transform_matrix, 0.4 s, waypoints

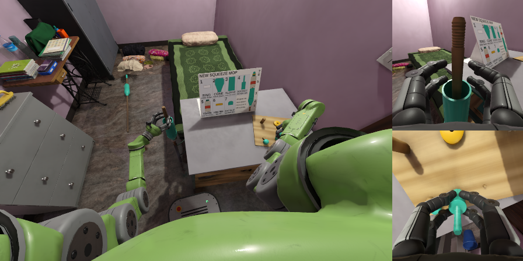R 367 -627 870, 0 -1 -100, -58 -82 0, 3, tips 19 -9 145, 18 10 145, -18 12 145, -18 -12 145. L 638 53 915, 70 -71 -4, -71 -70 0, 39, tips 18 27 147, 18 -28 146, -18 -28 146, -18 28 146. Base. Camera 100 -18 1601, 50 -12 -86, -23 -97 0
right matrix: 0.817 -0.576 0.001 0.367 -0.576 -0.817 -0.006 -0.627 0.004 0.005 -1.000 0.870; gripper: 0.003; thumb: 0.019 -0.009 0.145; index: 0.018 0.010 0.145; middle: -0.018 0.012 0.145; ring: -0.018 -0.012 0.145
left matrix: 0.026 -0.709 0.704 0.638 -0.025 -0.705 -0.709 0.053 0.999 0.001 -0.036 0.915; gripper: 0.039; thumb: 0.018 0.027 0.147; index: 0.018 -0.028 0.146; middle: -0.018 -0.028 0.146; ring: -0.018 0.028 0.146
base: 0.000 0.000 0.000

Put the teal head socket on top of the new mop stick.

right matrix: 0.876 -0.483 0.003 0.389 -0.483 -0.876 -0.007 -0.568 0.006 0.005 -1.000 0.932; gripper: 0.000; thumb: 0.018 0.002 0.140; index: 0.018 -0.008 0.136; middle: -0.018 -0.007 0.136; ring: -0.018 0.008 0.135
left matrix: 0.030 -0.709 0.704 0.639 -0.027 -0.705 -0.709 0.055 0.999 0.003 -0.040 0.916; gripper: 0.025; thumb: 0.018 0.020 0.147; index: 0.018 -0.020 0.146; middle: -0.018 -0.021 0.146; ring: -0.018 0.020 0.146
